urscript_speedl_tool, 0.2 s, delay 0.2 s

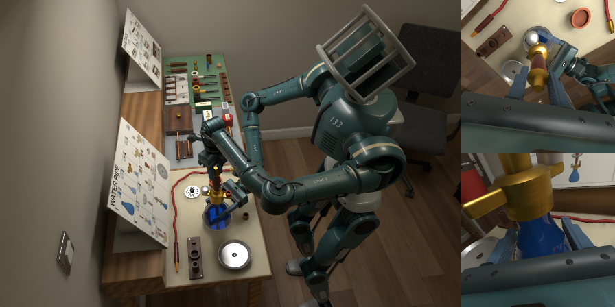R -61 1197 895, -79 17 -59, -60 -1 80, 76. L -53 1007 901, 1 100 -1, 64 0 77, 33. Base. Camera 1291, 0 71 70, 100 0 0

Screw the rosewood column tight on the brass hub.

speedl(in_tool([0.000, 0.000, 0.000, 0.00, 0.00, 0.00]), a=5) # right
rq_move(98) # right
speedl(in_tool([0.002, -0.003, 0.000, -0.02, 0.03, 0.01]), a=5) # left
rq_move(151) # left
set_base([0.000, 0.000, 0.00])
